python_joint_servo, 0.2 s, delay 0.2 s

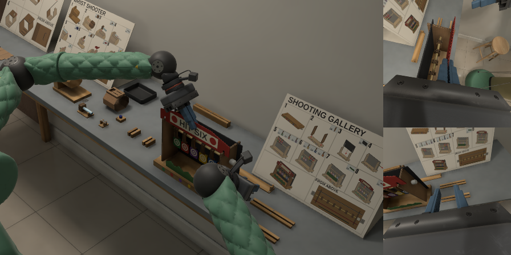R joints 92 71 -73 135 -127 81 67, 692 -327 208, 82 -4 -57, -5 -100 0, 32. L joints 101 33 -83 97 -59 64 -30, 772 -62 236, -3 -67 -74, -100 5 0, 2. Torso joints 462. Base. Camera -215 -821 1124, 64 50 -58, 64 -77 4
right.servo_j([1.605, 1.238, -1.266, 2.355, -2.215, 1.408, 1.170])
right.gripper.move(0.032)
left.servo_j([1.768, 0.581, -1.450, 1.694, -1.031, 1.115, -0.529])
left.gripper.move(0.002)
torso.move(0.462)
base.move(0.000, 0.000, 0.000)

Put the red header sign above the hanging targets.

left.servo_j([1.756, 0.584, -1.455, 1.701, -1.041, 1.104, -0.531])
left.gripper.move(0.000)
